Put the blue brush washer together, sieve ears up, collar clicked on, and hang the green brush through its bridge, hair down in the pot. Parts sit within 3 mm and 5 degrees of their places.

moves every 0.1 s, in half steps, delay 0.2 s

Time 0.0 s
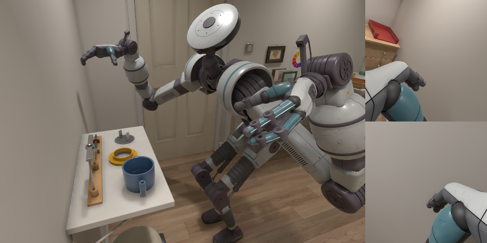C525 R396540511510536407402487484119t521486652i530630654m506630655e440626616 L532546359411544509508495600119t521513652i530370654m506370654e635625387

hold
B497502500
B488507500
B476513500
B464519501
B454524501
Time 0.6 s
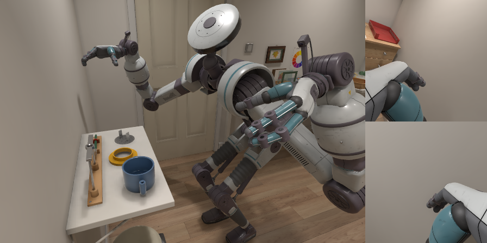C525 R400540511511536407402488484119t521486652i530630654m506630655e445627615 L536546358411545509508495600119t521513652i530370654m506370654e640625386

B447528501
B444530501
B445530501
B448529501
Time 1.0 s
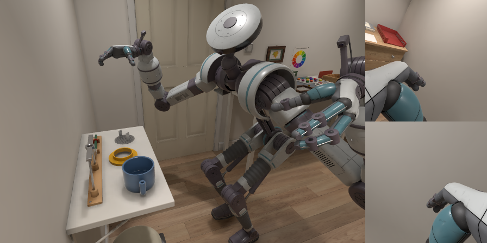C525 R426539508511536407402487484119t521486652i530630654m506630655e469627612 L561546356411544509508495600119t521513652i530370654m506370654e665625384

B453526501
B461521501
B471515500
B483509500
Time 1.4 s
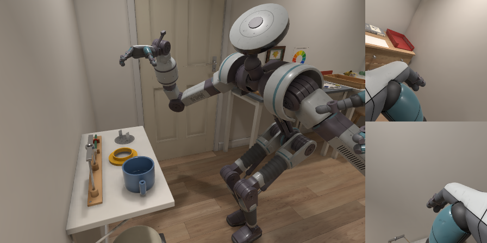C525 R449539504511536407402487484119t521486652i530630654m506630655e492627609 L586546353411544509507495600119t521513652i530370654m506370654e688625381

hold
hold
hold
hold
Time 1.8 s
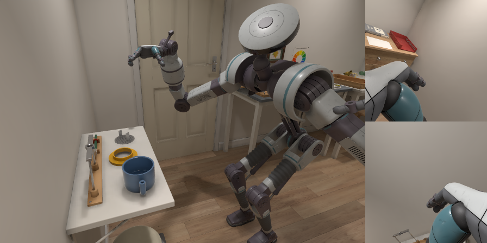C525 R454539504511536407402487484119t521486652i530630654m506630655e497626609 L590546352411544509507495600119t521513652i530370654m506370654e693625381

hold
hold
hold
hold
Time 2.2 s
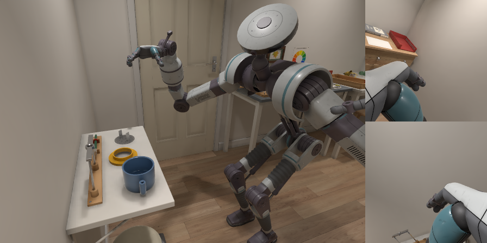C525 R454539504511536407402487484119t521486652i530630654m506630655e497626609 L590546352411544509507495600119t521513652i530370654m506370654e693625381

hold
L498500500
L494500500500504500500
L488502500500506500500e490500494
L480502498500508500500e484502488
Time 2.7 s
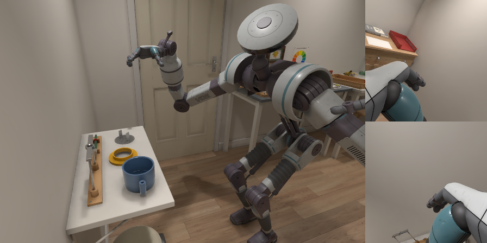C525 R453539504511536407402487484119t521486652i530630654m506630655e497626609 L589546352411544509508495600119t521513652i530370654m506370654e693625381

L474502498500510498500e480500482
L470502498500514498500e478498480
L466502498500516500500e474500480
L460502500500518500500e472500478
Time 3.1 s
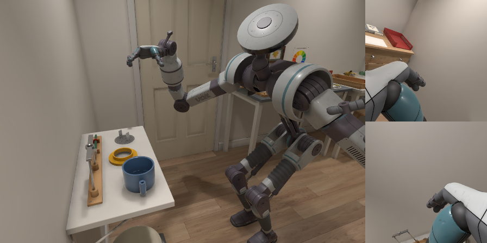C525 R453539504511536407402487484119t521486652i530630654m506630655e497626609 L585547352412545515514495599119t521513652i530370654m506370654e689625377

L454502500500520498500e468496474
L448502502500522498500e464494470
L444502502500524498500e460494468
L440500504498526498500e456492466
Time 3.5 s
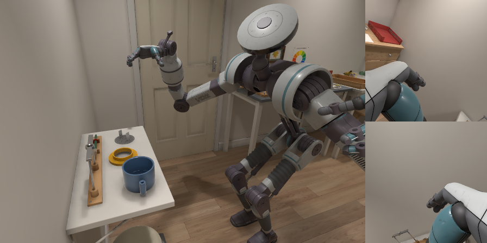C525 R453539504511536407402487484119t521486652i530630654m506630655e497626609 L576547353415546527528495596119t521513652i530370654m506370654e682624372

L438498506498526498500e456488466
L436498508498526500500e456486468
L432498510496528500500e458484468
L430500510496528498500e454480466
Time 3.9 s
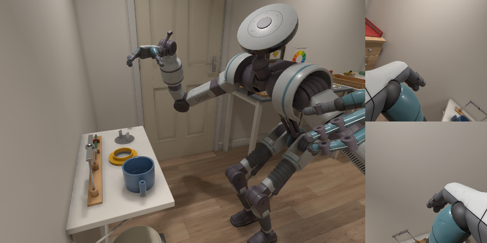C525 R453539504511536407402487484119t521486652i530630654m506630655e497626609 L564547355423548542546495589119t521513652i530370654m506370654e673621364

L430498510496528498500e452476464
L430498510494528498500e454474466
L432498512494528498500e456470468
L432498512494526498500e458468468
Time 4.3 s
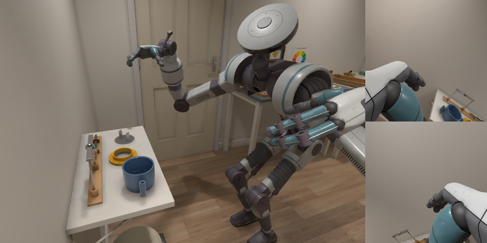C525 R453540504511536407402487484119t521486652i530630654m506630655e497626609 L550547357435551556564497577119t521513652i530370654m506370654e664616357

L434502510494524498500e460466470
L436502508494524498500e462464472
L438502504494522498500e464460474
L442504502494520498500e468460476
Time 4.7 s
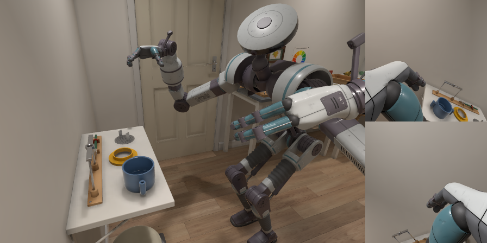C525 R453540504511536407402487484119t521486652i530630654m506630655e496626609 L536547360448555565577498563119t521513652i530370654m506370654e655608350

L446506500494520498500e472458478
L450508496494518498500e474456480
L454510490494514498500e482460484
L460512486494512498500
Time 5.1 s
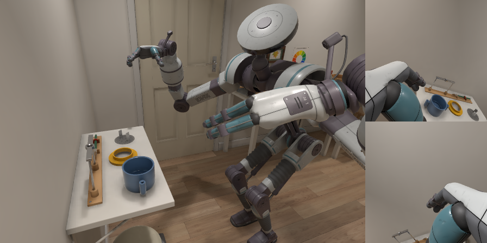C525 R453539504511536407402487484119t521486652i530630654m506630655e497626609 L524548360461559570587499550119t521513652i530370654m506370654e649598345

L464512482494510498500
L468512478494508498500e492458488
L472514474494506498500e498456490
L478514470494504498500e502458492
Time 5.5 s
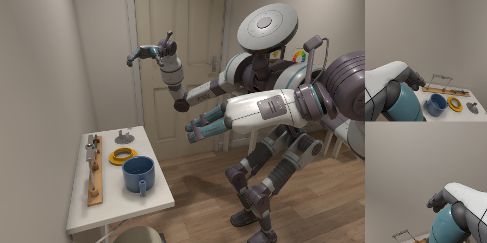C525 R453539504511536407402487484119t521486652i530630654m506630655e497626609 L517551357468563571591499542119t521513652i530370654m506370654e646588342

L482514468494504498500e504462494
L486514466e508464496
L490514462496500500500e512468498
L494514462496500500500e510468498
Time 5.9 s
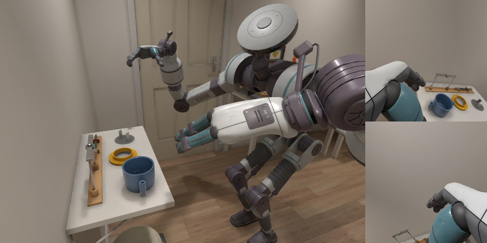C525 R453539504511536407402487484119t521486652i530630654m506630655e497626609 L512554351473567569592498538119t521513652i530370654m506370654e646580340

L496512462496500500500e508470498
L500512464496498500500e514472500
L502512466496498500500e512474500
L504510468496498500500e510478500
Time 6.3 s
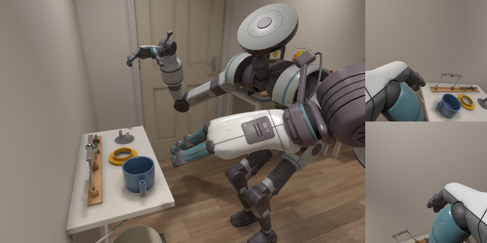C525 R453539504511536407402487484119t521486652i530630654m506630655e497626609 L511557342473568568593499538119t521513652i530370654m506370654e648574340

L504510470e506486500
L504510474498498500500e506484500
L504508478e506484500
L504504484498498500500
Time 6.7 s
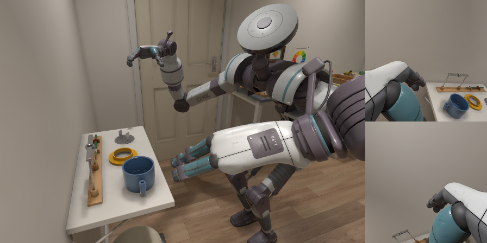C525 R453539504511536407402487484119t521486652i530630654m506630655e497626609 L512560335472570566592500539119t521513652i530370654m506370654e650571340

L502504488
L502502492
hold
hold
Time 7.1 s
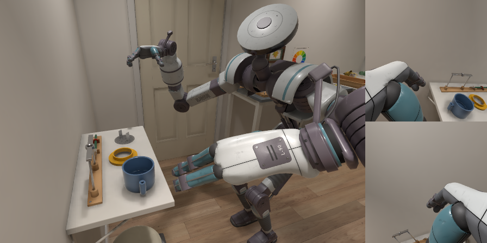C525 R453539504511536407402487484119t521486652i530630654m506630655e496627609 L513561332472570565592500540119t521513652i530370654m506370654e651570340

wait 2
Ri498500500m500484500
Ri495500500m500452488
Ri493500499m502431459
Ri494500499m503444442
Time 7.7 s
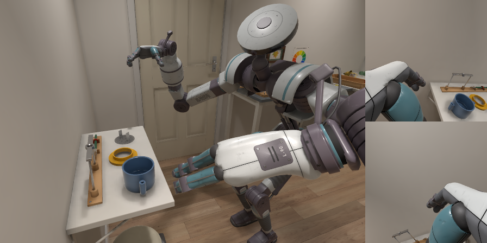C525 R453539504511536407402487484118t521486652i529630654m506621655e496627609 L513561332472570565592500540119t521513652i530370654m506370654e651570340

Rm503473453
hold
Rm500499493
hold
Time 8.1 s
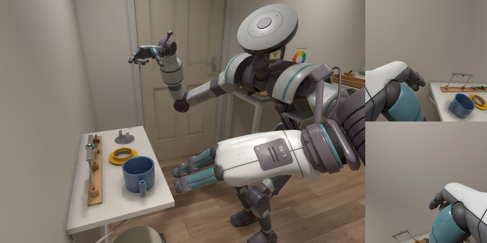C525 R453539504511536407402487484085t521486652i522629653m509555597e496627609 L513561332472570565592500540119t521514652i530370654m506370654e651570340

hold
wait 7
R498504496502496504500t500502501i499491502 L490514502t500498501i500502501m500502500
R494512488504490508500t500505501i499487502 L478528506t500495501i500505501m500506500
R486522480508484512500t500508501i500486501 L460552510t500492501i500508501m500509500
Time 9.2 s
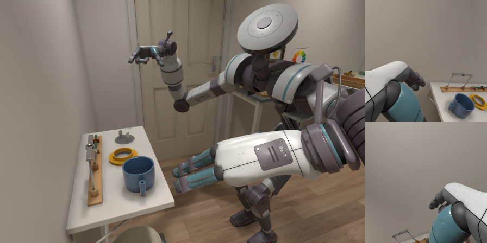C525 R453539504511536407402487483085t521486652i522629653m508554593e496627608 L513561332472571565592500540119t521513652i530370654m506370654e651570340

R480530472510478516500t500511501i500488500 L446566510t500490501i500509500m500510500
R480534468512474520500t500512501i500490500 L440578512t500490500i500510500m500511500e460536496
R480536466512472522500i500490500 L442574512t500489500i500510500m500511500
R480534468514472522500t500505498i500489500 L456556510498498500500t500489500i500510500m500511500
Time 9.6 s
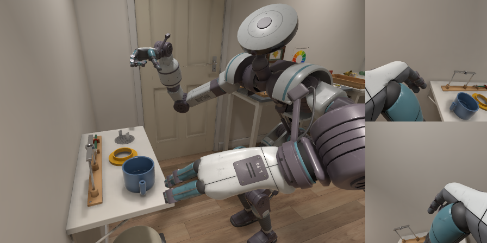C525 R451545499519543412407478469066t522497655i521612654m508554593e495627605 L504572334472570565592500540103t522503653i530381655m506380654e644577339

R482534468514472522500t500506499i500489500 L472538508t500489500i500511500m500511500
R482534466512472522500t499508499i500489500 L488518504t500489500i500511500m500511500
R482536466512472522500t500510500i501489500 L496506502500500500500t500490500i500511500m500511500
R482536466514472522500t500511500i501489500 Lt500490500i500511500m500511500
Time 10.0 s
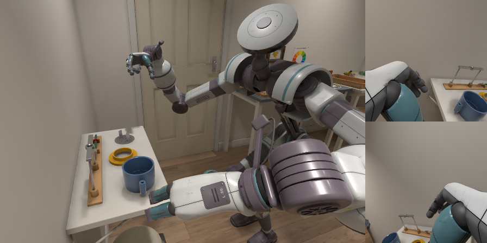C525 R447553492528556422420468448050t522506653i521598654m508554593e492626600 L495583336472571565592500540076t522490653i530394655m506394654e639582339

R482536466514472522500t500511500i501489500 Lt500491500i500511500m500511500
R482534464514472522500t500512500i501489500 Lt500491500i500511500m500511500
R482534464514472522500t500511500i501491500 Lt500491500i500506500m500505500
R482536464512472522500t500510500i500496500 Lt500501500i500502500m500501500
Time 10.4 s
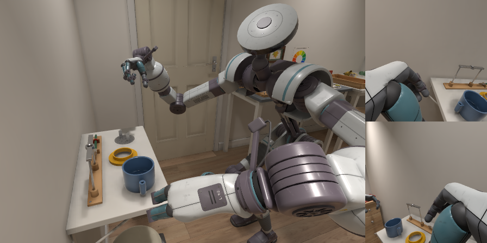C525 R444561486533568435439463430031t521518653i523585655m508554593e487624592 L495584336472571565592500540050t522478653i530408655m506408655e639582339

R482536466512472522500t500510500i500497500 Lt500493498i500507498m500504499
R484536466514472522500t500510500 Lt499500500i500501500m500502500
R484534466514472522500t500499500i500499500 Lt500499500m499500500
R484534464514472522500t501506499i502491498m500500498 Lt501491498i500505499m500502499
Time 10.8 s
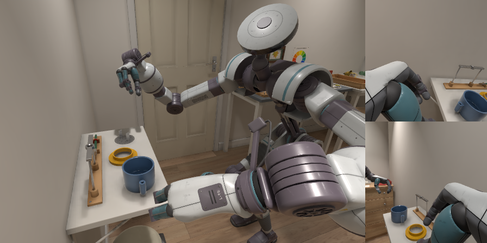C525 R440569479534579449462462416015t521531653i523578655m508554593e481620584 L495584336472571565592500540037t522472653i530416654m506413654e639582339

R484534464514474524500t500501500i500500501m500501500 Lt500499500i500499500m500500501
R484536464514474524500t500504500i500501500m500500501 Lt500497500i500501500m500501500
R486536464514472522500t500503501i499504501m500500501 Lt499503502i500496501m500499501
R486536464514472522500t500506499i500495498 Lt500501501
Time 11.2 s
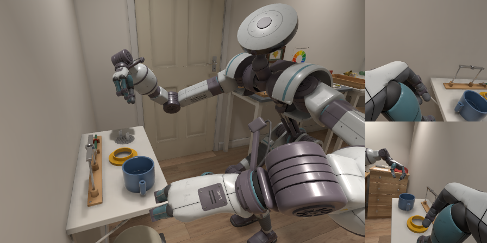C525 R436577472529589464486467407009t522535653i524575655m508555592e477615575 L495584336472571565592500540032t522468652i530417654m506414654e639582339

R486536464514472522500t501515496i502484495m500499496
R484536466514472522500t500501500i500501500m500499500
R486536466512472522500i499507502m500500501
R486536468512474522500
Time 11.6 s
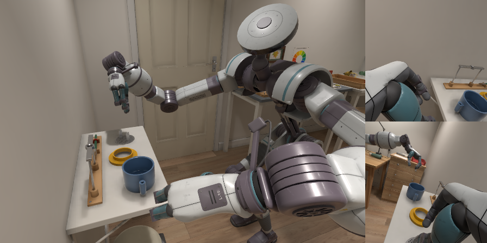C525 R433585465520596478511476404000t522545651i525567652m508554591e473609565 L495584336472571565592500540036t521470654i530414655m506414655e639582339

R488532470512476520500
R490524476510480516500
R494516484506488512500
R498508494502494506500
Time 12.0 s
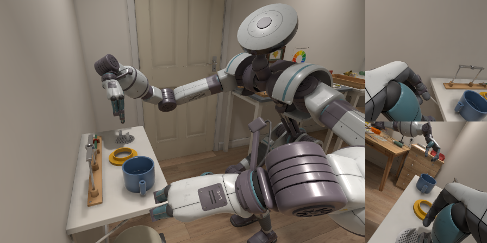C525 R430593458509599489532487406006t522539653i524577655m508554593e471605557 L495584336472571565592500540036t521470654i530414655m506414655e639582339

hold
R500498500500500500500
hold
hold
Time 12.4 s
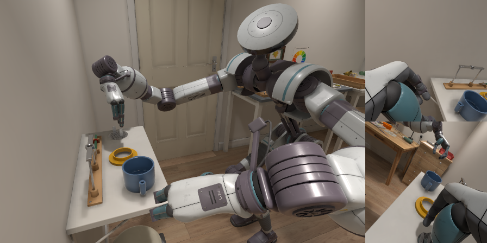C525 R429594457506599492536490407006t522539653i524577655m508554593e471604556 L495583336472571565592500540036t521470654i530414655m506414655e639582339

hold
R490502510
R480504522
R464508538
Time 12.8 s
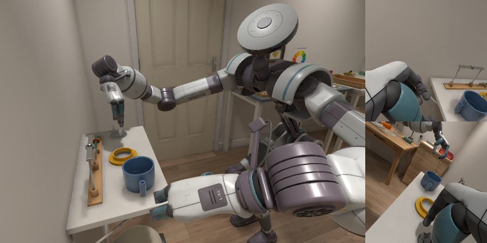C525 R429594457505600492536490407006t522539653i524577655m508554593e470604556 L495584336472571565592500540036t521470654i530414655m506414655e639582339

R452514548
R452522548
R460532540
R474536526502502502500
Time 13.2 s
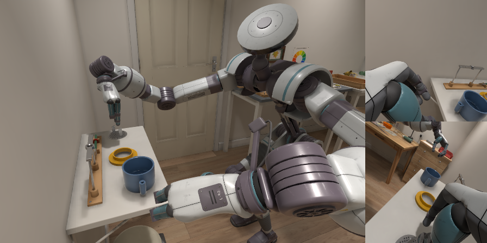C525 R421596465506599491536490407006t522539653i524577655m508554593e470603561 L495583336472571565592500540036t521470654i530414655m506414655e639582339

R488536512t500502500i500499500
R498528504t500505500i501495500
R500518500
Rt500505500i501495500
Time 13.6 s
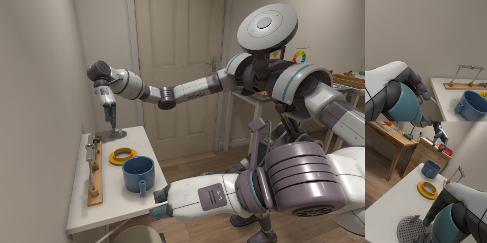C525 R416604470505600492535491407005t522540653i524576655m508554593e471606563 L495584336472571565592500540036t521470654i530414655m506414655e639582339

R500502498t500504500i500495500
R500500500t500504500i500495500
Rt499500500i500498500
Rt500505498i501495498m500500498
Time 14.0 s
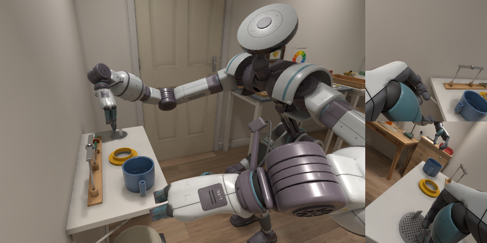C525 R416605470505600492535491407000t522545653i524571655m508554593e472606563 L495584336472571565592500540036t521470654i530414655m506414655e639582339

Rt501512496i502489496m500499496
Rt502516494i502486494
Rm500500496
Ri502487495m500500496
